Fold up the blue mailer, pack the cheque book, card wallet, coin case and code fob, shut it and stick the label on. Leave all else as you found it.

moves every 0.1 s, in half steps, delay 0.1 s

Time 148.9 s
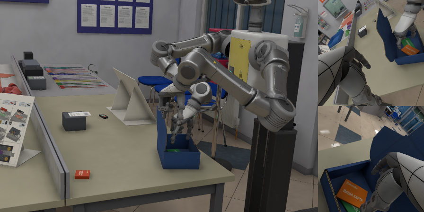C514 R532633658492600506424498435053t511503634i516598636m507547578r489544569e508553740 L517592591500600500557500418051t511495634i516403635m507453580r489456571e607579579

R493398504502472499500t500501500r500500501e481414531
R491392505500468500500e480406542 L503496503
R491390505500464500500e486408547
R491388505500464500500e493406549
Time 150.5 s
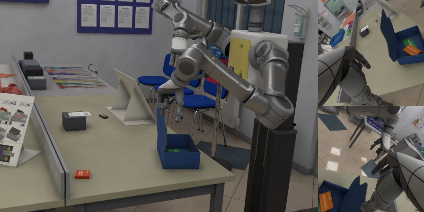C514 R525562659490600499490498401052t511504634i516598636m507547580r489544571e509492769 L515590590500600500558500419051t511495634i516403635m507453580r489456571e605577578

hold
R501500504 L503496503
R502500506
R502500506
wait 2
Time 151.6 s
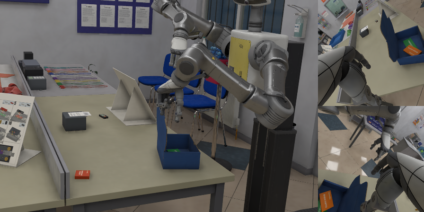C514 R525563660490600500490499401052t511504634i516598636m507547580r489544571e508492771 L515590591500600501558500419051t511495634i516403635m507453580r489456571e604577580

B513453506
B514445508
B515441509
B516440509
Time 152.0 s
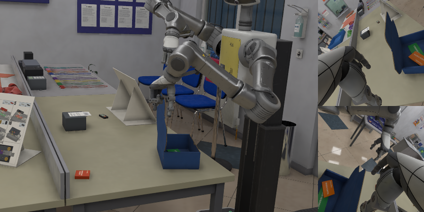C514 R515563677491600499491498400052t511504634i516598636m507547580r489544571e497493787 L508589608500600500560500420051t511495634i516403635m507453580r489456571e597577597

B515443508
B514448507
B512456506
B509466505
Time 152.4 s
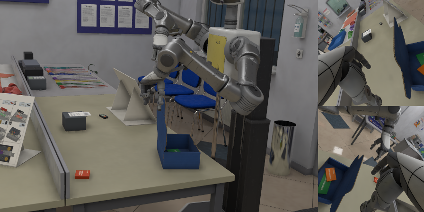C514 R506562695491600499494498400052t511504634i516598636m507547580r489544571e484492805 L500589625500600500562500421051t511495634i516403635m507453580r489456571e588577619

B505478503
hold
hold
hold
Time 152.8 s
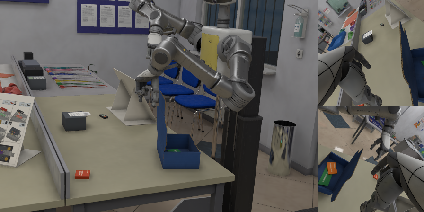C514 R500562705491600498495498400052t511504634i516598636m507547580r489544571e478492813 L494589636501600500563499422051t511495634i516403635m507453580r489456571e585577628

hold
hold
hold
hold
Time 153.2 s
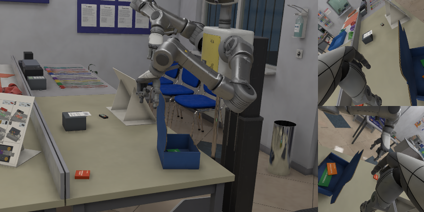C514 R500563704490600499495499400052t511504634i516598636m507547580r489544571e478492813 L495590634500600500563500422051t511495634i516403635m507453580r489456571e585577628

hold
hold
hold
R488512523500498500500
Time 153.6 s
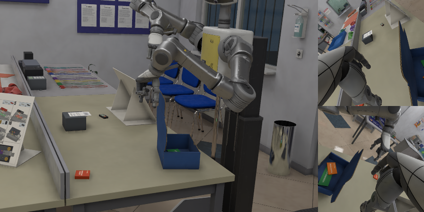C514 R500562704491600499495498400052t511504634i516598636m507547580r489544571e478492813 L495589635500600500563500422051t511495634i516403635m507453580r489456571e585577628

R474528548499494498500
R461542567501490496500
R456552577501488496500
R454556580501488496500e486534574
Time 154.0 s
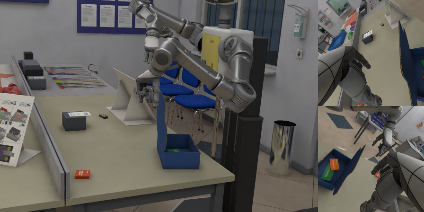C514 R495568712492600499499499400052t511504634i516598636m507547580r489544571e475497822 L495589635500600500563500422051t511495634i516403635m507453580r489456571e584577628

R454554578503490495500
R454554578503490495500
R452556580503488495500
R450556581503488495500
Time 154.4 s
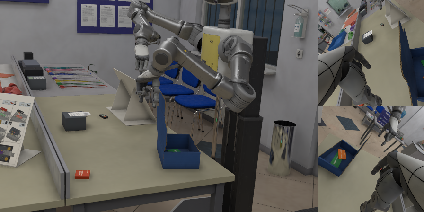C514 R485580729495600499508499400052t511504634i516598636m507547580r489544571e473504839 L495589635500600500563500422051t511495634i516403635m507453580r489456571e585577628

R452554580501488497500e505518555
R454554580501488497500
R452554580503490497500
R452554579503490495500
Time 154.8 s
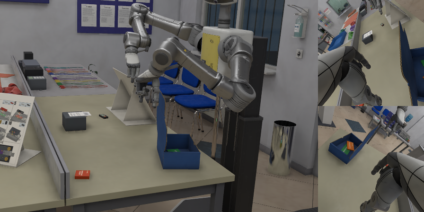C514 R474593746498600499517500401052t511504634i516598636m507547580r489544571e474509853 L495589635500600500563500422051t511495634i516403635m507453580r489456571e585577628

R452554579503488495500
R452556580503488497500
R452554580503488497500e505550536
R452554579501488497500e507548534
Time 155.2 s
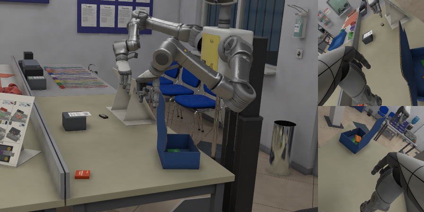C514 R463605763502600501525500403052t511504634i516598636m507547580r489544571e475519864 L495589635500600500563500422051t511495634i516403635m507453580r489456571e585577628

R454554578501488497500e505554528
R452556580503488497500e502554518
R452556579503488495500e502550512
R452554579503488495500
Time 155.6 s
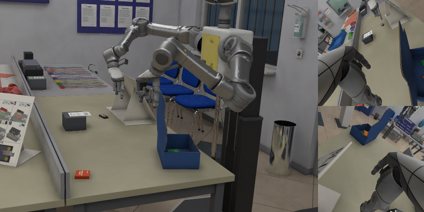C514 R452618781505600502533500406052t511504634i516598636m507547580r489544571e477530871 L495589635500600500563500422051t511495634i516403635m507453580r489456571e585577628

R454554578503488497500
R454556578501488497500
R452556579501488497500e493550485
R452554579503488497500e490544476
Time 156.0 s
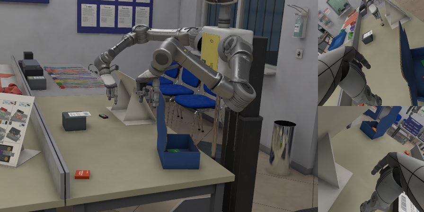C514 R442630798508600504542500409052t511504634i516598636m507547580r489544571e478541873 L495589635500600500563500422051t511495634i516403635m507453580r489456571e585576628

R453554576503488497500e491550471
R456556571503490497500e490554463
R461560563504490499500e490556455
R477554539e491548459
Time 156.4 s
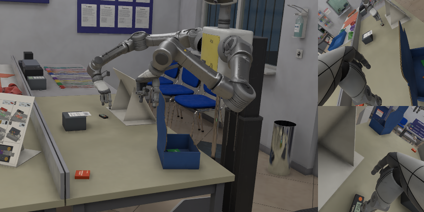C514 R431643814511599505549499413052t511504634i516598636m507547580r489544571e476551869 L495589635500600500563500422051t511495634i516403635m507453580r489456571e585577628

R492544515503498501500e493536466
R499522504
R503506501
hold
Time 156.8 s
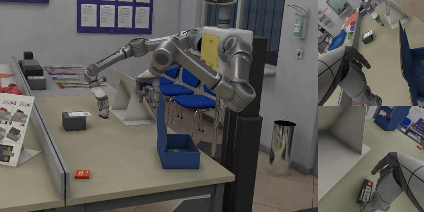C514 R428652819512599506552499414052t511504634i516598636m507547580r489544571e475559863 L495589635500600500563500422051t511495634i516403635m507453580r489456571e585577628

hold
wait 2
R502496499
R501496497
hold
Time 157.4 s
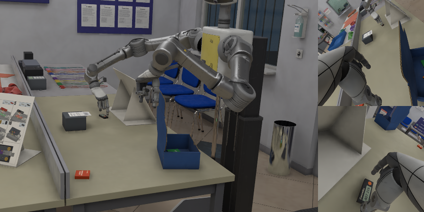C514 R428652819511599507552500414052t511504634i516598636m507547580r489544571e475559863 L495589635500600500563500422051t511495634i516403635m507453580r489456571e585577628

hold
hold
R503524501500498500500t500502500i500497500
R503544501t501504500i500496500
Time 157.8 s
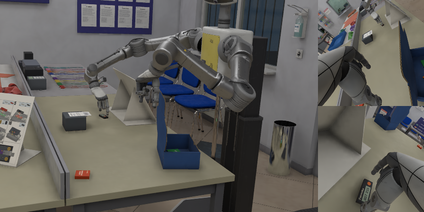C514 R428652819511599507552500414052t511504634i516598636m507547580r489544571e475559863 L495589635500600500563500422051t511495634i516403635m507453580r489456571e585577628

R503534501500498500500i500496500
R503510501t501504500i500496500
Rt501504500i500496500
Ri500496500
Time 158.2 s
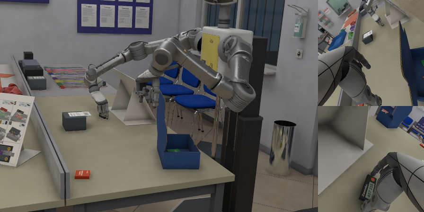C514 R428658819511599507553500415046t511507634i516593636m507547580r489544571e475564860 L495589635500600500563500422051t511495634i516403635m507453580r489456571e585576628

Rt501504500i500495500
Rt501504500i500495500
hold
Rt500503500
Rt500510500i501490499m500500497r500500498
Rt501517499i502484498r500500497
Rt501518499i502484498m500500496r500500497
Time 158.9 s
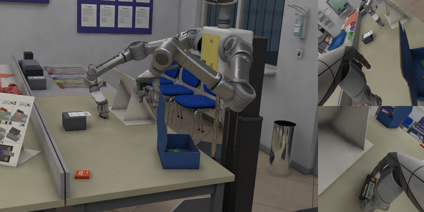C514 R428658819511599507553500415041t512510634i516587635m507547578r489544570e475564860 L495589635500600500563500422051t511495634i516403635m507453580r489456571e585577628

Rt501519498i501484498m500500497r500500497
Rt501520498m500500497r500500497
Rt501519498m500500497r500500497
R503496501t501518498i501483498m500500497r500500497
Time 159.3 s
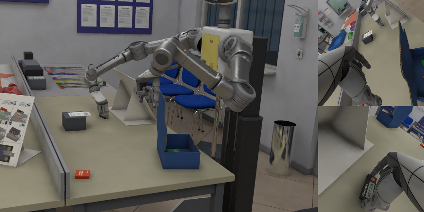C514 R428658819511599507553500415040t512510634i517587635m507547574r489544566e475564860 L495589635500600500563500422051t511495634i516403635m507453580r489456571e585577628

R503480501t501518498m500500497r500501497
R503460501t501518498m500500497r500501497
R503440501t501518498m500500497r500501497e497460516
R503426501500502500500t501518499m500501497r500501498e499452521
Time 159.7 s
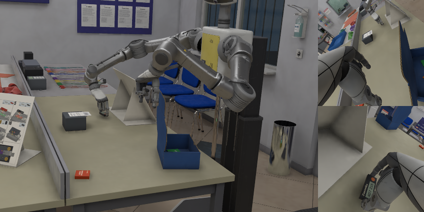C514 R428653819511599507553500415040t512511634i516587635m507547571r489545562e475561862 L495589635500600500563500422051t511495634i516403635m507453580r489456571e585577628

R505418496500504500500t501518499e499452523
R511418490497504499500t501518499r499502499e504450524
R525422473499510498500t501518498m500501499
R540426456500514500500t501518498
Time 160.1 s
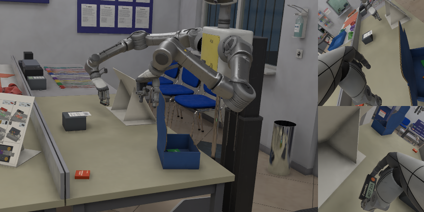C514 R429638818511599507551500414041t512511634i516587635m507548568r489546561e476549869 L495589635500600500563500422051t511495634i516403635m507453580r489456571e585577628

R551426442500518500500t501518498
R555428436499520498500t501518498e511448522 Le494502502
R556430434497520499500t501518498e509450514
R556430434497520499500t501518498e510450511
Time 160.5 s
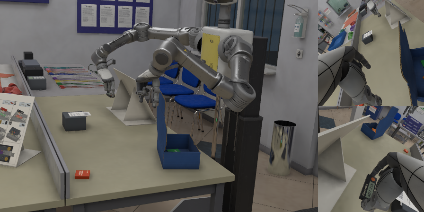C514 R440620804512599506538501407041t512511634i516587635m507549567r488547560e480536876 L495589635500600500563500422051t511495634i516403635m507453580r489456571e585577628

R556430434499522498500t501518498
R556430434499522498500t501518498
R558430433498520501500t501518498
R556430434498520501500t501518498e503450489
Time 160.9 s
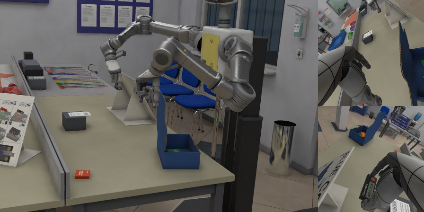C514 R452605789513599504523501403041t512511634i516587635m507549567r488547560e482525879 L495589635500600500563500422051t511495634i516403635m507453580r489456571e585577628

R556430434497520499500t501518499e503444482
R556430434497520499500t501518499
R559430435500522500500t501518499
R557430435500522500500t501518498
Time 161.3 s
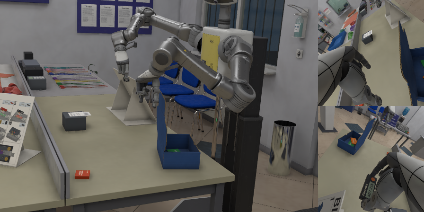C514 R464590774513599501508500400041t512511634i516587635m507549567r488547560e483512876 L495590635500600500563500422051t511495634i516403635m507453580r489456571e584577628

R557430435497520499500t501518498
R557430435497520499500t501518498e503438457
R556430434499520498500t501518498e503438451
R558430433500522500500t501518498
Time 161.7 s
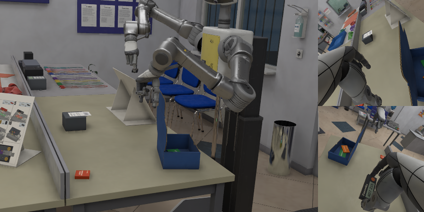C514 R476575759513599499492500400041t512511634i516587635m507549567r488547560e484499869 L495589635500600500563500422051t511495634i516403635m507453580r489456571e584577628

R559432435498522501500t501518498
R557430435497520499500t501518498
R558432437499520498500t501518498
R557432435500522500500t501518498
